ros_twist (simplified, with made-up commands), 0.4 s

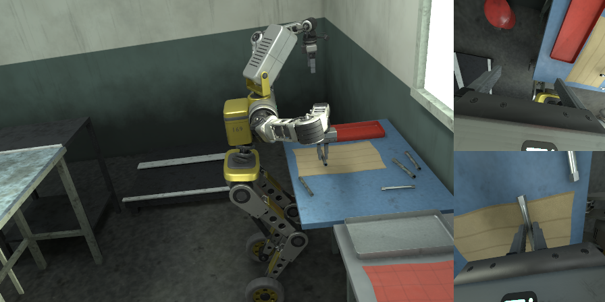R 283 -192 64, 0 -1 -100, -100 -2 0, 15. L 312 294 309, 0 0 -100, 0 -100 0, 110. Base. Camera 77 -1657 897, -12 88 -46, 99 5 -15

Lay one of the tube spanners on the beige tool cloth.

right_twist: {linear: {x: 0.013, y: 0.171, z: -0.052}, angular: {x: 0.00, y: 0.00, z: -0.06}}
right_gripper: {position: 0.000}
left_twist: {linear: {x: 0.000, y: 0.000, z: 0.000}, angular: {x: 0.00, y: 0.00, z: 0.00}}
left_gripper: {position: 0.110}
cmd_vel: {linear: {x: 0.000, y: 0.000}, angular: {z: 0.000}}
